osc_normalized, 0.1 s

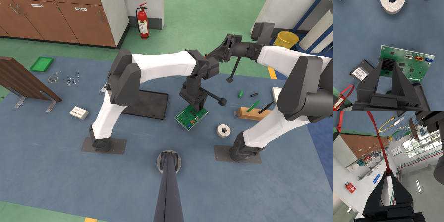R 435 -152 1055, 27 95 -14, -90 31 32, 13. L 246 -129 921, -3 -13 -99, -72 69 -7, 29. Camera -94 4 1478, 49 3 -87, 7 -100 0

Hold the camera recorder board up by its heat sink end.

[0.000, 0.000, 0.000, 0.000, 0.000, 0.000, 0.92, 0.069, 0.030, 0.072, -0.058, -0.075, 0.032, 0.48]
